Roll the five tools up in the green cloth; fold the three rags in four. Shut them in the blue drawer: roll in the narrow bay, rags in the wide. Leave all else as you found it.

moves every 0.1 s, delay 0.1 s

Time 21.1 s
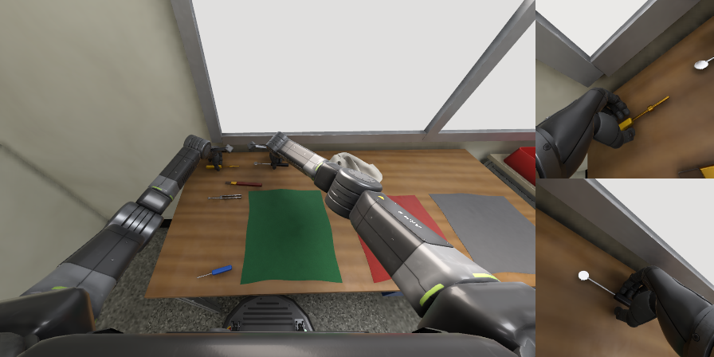C549 R511646397500600500509500600025t515526624i521567625m504566625r488567622l472569609e551581307 L445646394500600500502500400025t516473624i521433626m504434625r488433622l472432609e423597294 E500549

R501499498t500504500i500494500m500495500r500495500l500495500 Lt499497500i500506500m500505500r500505500l500505500
Rt500504500i500494500m500495500r500495500l500494500 Lt499496500i500506500m500505500r500505500l500505500
Rt500504500i500494500m500495500r500495500l500494500 Li500506500m500505500r500505500l500506500
Rt500504500i500494500m500495500r500495500l500494500 Lt500496500i500506500m500505500r500505500l500506500
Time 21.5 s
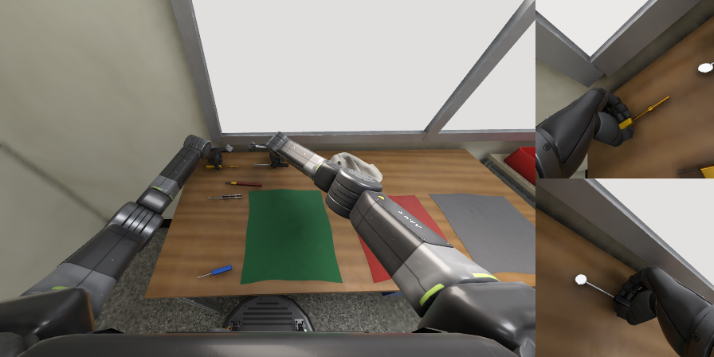C549 R511646397500600500509500600015t515530624i521561626m504560626r488561622l472563609e551581307 L445646394500600500502500400016t515470624i521439626m504439625r488439622l472437609e423597294 E500549

Rt499500500i500493500m500499500r500494500l501494500 Lt500498500i500507499m500505500r500505500l500506500
Rt500502499i500497499m500499499r500493500l501494500 Lt501497499i500503498m500501499r500506500l500505500
Rt500509498i500495498m500498499 Lt501489497i500505498m500501499
Rt501517495i500494497m500496498r500498499 Lt502482494i499507497m500502498r500502499
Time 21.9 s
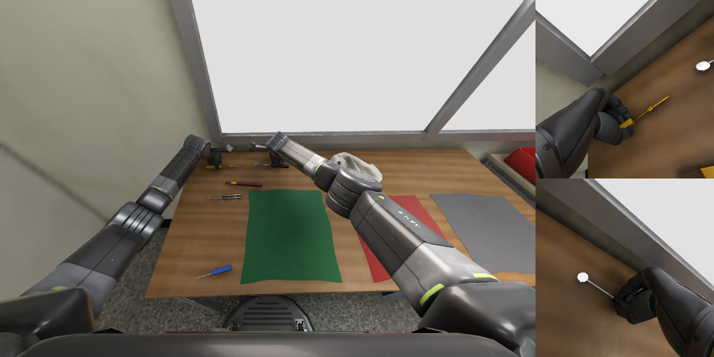C549 R511645397500600500509500600012t515530625i521556626m504557626r487555622l473555610e551581307 L445646394500600500502500400011t515470625i521443626m504444626r487445622l472445609e423597294 E500549

Rt501520493i499492496m500496498r500497499 Lt501481494i499509497m500503498r500503499
Ri499491496 Li499511496m500504498l501501500
Rt501518494i499489496m500495498r501497499l500499500
Rt500517495r501497499
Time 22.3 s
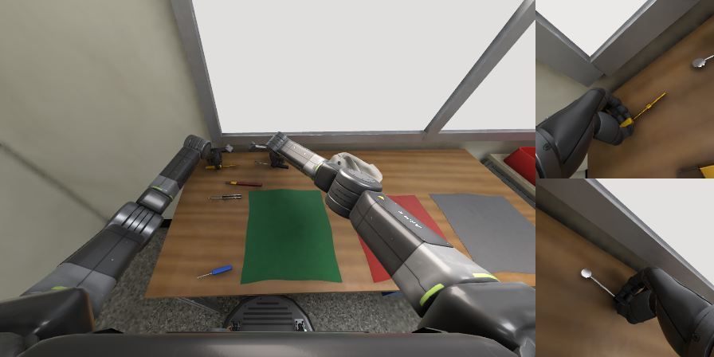C549 R511646397500600500509500600009t516533624i521558626m504556625r487554622l473553609e551581307 L445646394500600500502500400009t516467624i521443626m504444625r487446622l472447609e423597294 E500549

Lr501503499
hold
R501496499 L500497499
R501491499 L500494499
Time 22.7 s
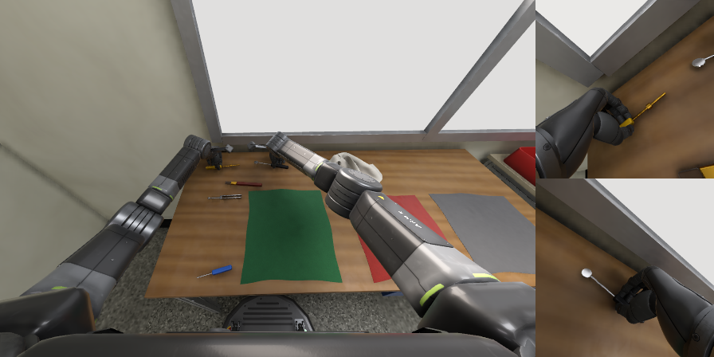C549 R511646397500600500509500600009t516533624i521557626m504555625r487553622l473552609e551581307 L445646394500600500502500400009t516467624i521443626m504444625r487447622l473447609e423597294 E500549

R501483499 L501489499
R501476498 L501484499
R502472493500499500500 L501480498
R504471484500498500500 L501477497
